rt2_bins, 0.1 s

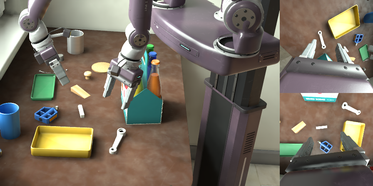R 425 -247 169, -39 22 -89, 20 97 15, 90. L 342 2 197, 23 -9 -97, 40 -90 18, 65. Base. Camera 904 1074 951, -44 -73 -52, -87 49 6

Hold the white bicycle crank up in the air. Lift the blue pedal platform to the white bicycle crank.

0 132 126 122 125 125 142 11 126 125 120 131 131 136 79 128 128 128
